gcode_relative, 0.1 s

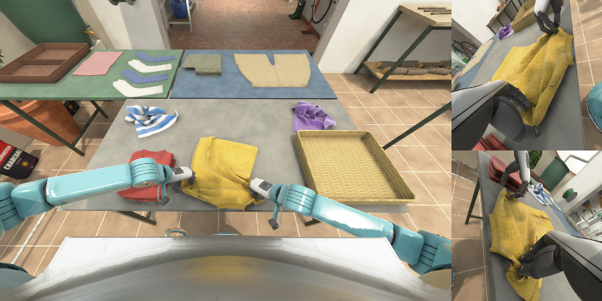R 302 -119 827, 0 0 -100, 78 63 0, 0, tips 14 40 125, 22 50 126, 5 52 126. L 338 170 834, -12 12 -99, -71 69 17, 43, tips 15 -18 124, 21 -76 126, 4 -76 125. Base. Head 0 56. Camera 114 0 1433, 56 0 -83, 0 -100 0

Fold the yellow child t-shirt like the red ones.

T1 G91 G1 X0.0 Y0.0 Z0.0 A0.0 B0.0 C0.0 S0.4
T2 G91 G1 X-1.4 Y-1.9 Z7.2 A-0.9 B-0.8 C0.3 S42.6
